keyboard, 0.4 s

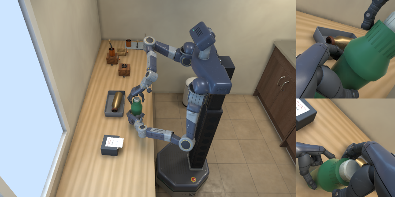R -44 1126 1196, 7 100 2, -99 7 -11, 68, tips 15 4 124, 24 88 126, 6 88 126, -10 42 58, -22 41 52. L -46 1238 1190, 28 34 90, 96 0 -29, 71, tips 15 -6 124, 23 -92 125, 6 -92 125, -10 -43 56, -22 -41 51. Base. Camera 1346, 2 67 74, 100 -3 0

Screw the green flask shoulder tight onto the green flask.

R> d1 r1 i1 q39 l3 z2 thumb 0 1 0 index -1 -3 0 middle 0 -4 0 ring 0 -1 4 little 0 -1 4 L> w1 x15
